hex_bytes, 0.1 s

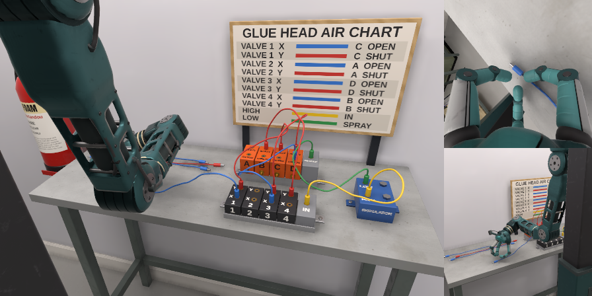R -315 503 715, -47 88 2, 88 47 -5, 24, tips 0 -21 136, 17 10 136, -17 10 136. Base. Camera 534, -3 48 87, 100 5 0

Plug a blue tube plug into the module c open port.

80280183180E819821D898008237FA7EC7EF7F88147EF7F8800800800
